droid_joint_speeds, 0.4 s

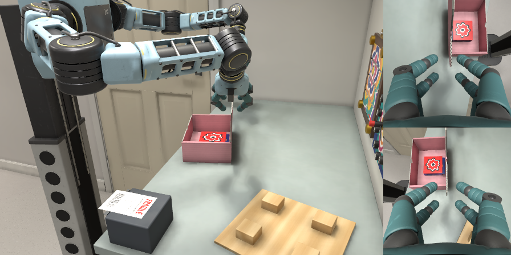R joints 73 53 -75 87 -65 69 -152, 528 -155 239, 1 65 -76, 100 -4 -2, 30, tips 19 -23 131, 19 23 131, -19 22 131, -19 -23 131. L joints 69 50 -63 77 -76 86 -158, 544 220 246, -3 -53 -85, -100 4 1, 30, tips 19 23 131, 19 -23 131, -19 -23 131, -19 23 131. Torso joints 792. Base. Camera 526 -957 517, -13 91 -40, 99 12 -5

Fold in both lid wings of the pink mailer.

[-0.07, -0.11, -0.04, -0.03, -0.07, -0.12, 0.02, 0.80, 0.000, 0.013, -0.003, 0.000, -0.013, -0.003, 0.000, -0.016, -0.003, 0.000, 0.016, -0.003, -0.12, 0.00, -0.03, 0.11, -0.06, -0.18, 0.11, 0.81, 0.000, -0.010, -0.002, 0.000, 0.018, -0.005, 0.000, 0.018, -0.005, 0.000, -0.017, -0.005, 0.000, 0.000, 0.000, 0.000]
